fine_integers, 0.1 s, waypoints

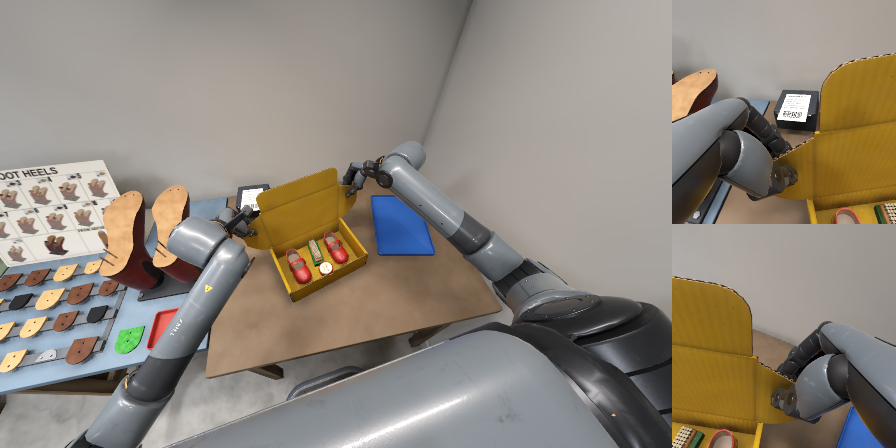R 604 -209 196, -1 47 -89, 100 1 -1, 0, tips 16 38 123, 24 53 124, 6 53 125, -13 54 121. L 539 89 197, 19 -42 -89, -91 -41 0, 0, tips 16 -37 123, 24 -51 124, 6 -53 124, -13 -53 121. Base. Head -17 52. Camera 123 -22 683, 59 -18 -78, -30 -95 0
60388,-20910,19603,-19403,-19557,-4727,0,1633,3779,12320,2399,5253,12367,560,5304,12465,-1322,5420,12060,53930,8888,19688,23697,-15310,5850,0,1648,-3695,12307,2388,-5150,12436,560,-5267,12424,-1307,-5279,12145,0,0,0,-3013,9017

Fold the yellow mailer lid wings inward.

58262,-20267,19503,-22723,-16429,-5829,79,1788,5006,11859,2396,4848,12165,560,4785,12192,-1322,5223,11976,52179,7411,19497,26465,-11497,6670,0,1864,-4924,11888,2289,-4558,12206,560,-5132,12318,-1312,-5030,12061,-1,-4,-2,-2984,9003
